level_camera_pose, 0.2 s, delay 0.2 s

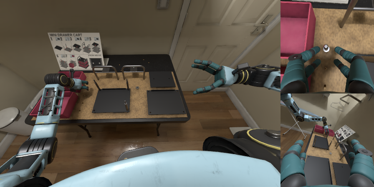R 248 293 294, -98 16 14, 8 -36 93, 112, tips 19 -66 131, 19 66 131, -19 66 131, -19 -66 131. L -414 524 434, -3 85 53, 100 0 6, 34, tips 18 25 131, 19 -25 131, -19 -25 131, -19 25 131. Base. Camera 601, 0 82 58, 100 0 0
R562573324402516514508464593112t500500500i500500500m500500500r500500500 L396631358497585553600500506034t500500500i500500500m500500500r500500500 B500500500

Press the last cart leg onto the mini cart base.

L396631358497585553600500506023t500493500i500505500m500505500r500493500
